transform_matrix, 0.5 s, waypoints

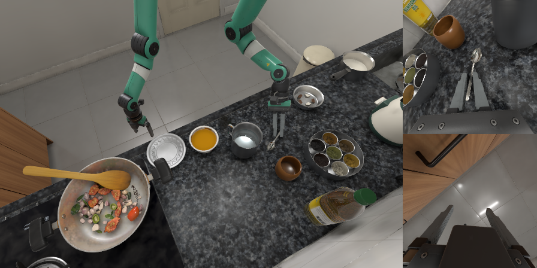R 289 -286 698, 4 -1 -100, 1 -100 1, 80. L 201 344 842, 64 25 -73, -1 -94 -33, 14. Base. Camera 678 197 1595, -45 -19 -87, -30 95 -5
right matrix: 0.999 0.009 0.039 0.289 0.010 -1.000 -0.011 -0.286 0.039 0.011 -0.999 0.698; gripper: 0.080
left matrix: 0.769 -0.013 0.639 0.201 -0.221 -0.943 0.247 0.344 0.600 -0.331 -0.728 0.842; gripper: 0.014
base: 0.000 0.000 0.000

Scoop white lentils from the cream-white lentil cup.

left matrix: 0.694 -0.200 0.691 0.199 -0.152 -0.980 -0.131 0.337 0.703 -0.014 -0.711 0.838; gripper: 0.023
